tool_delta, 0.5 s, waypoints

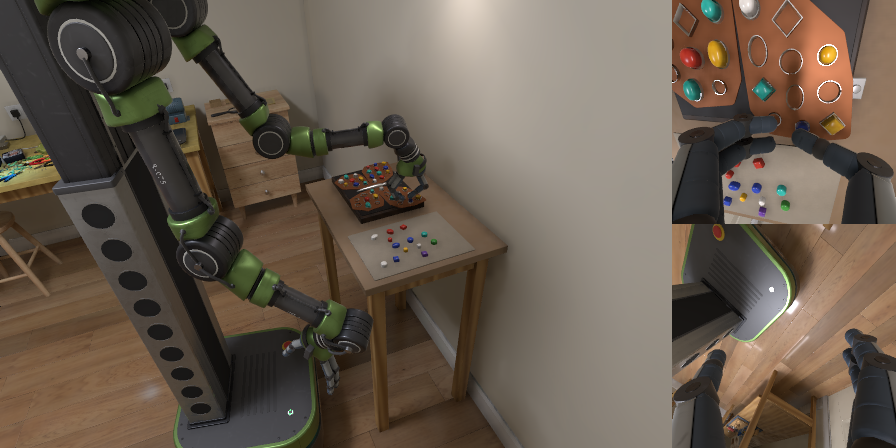R -149 874 607, -30 95 5, 80 28 -53, 126, tips 0 -75 146, 12 74 147, -12 74 147. L 155 681 1067, -17 99 -3, 96 17 23, 14, tips 0 16 129, 12 -15 131, -12 -15 130. Base. Camera 1505, -5 58 81, 100 9 0

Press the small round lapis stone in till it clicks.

R500500500 L500507521500500500501t500500501i500500500m500500500 B500500500
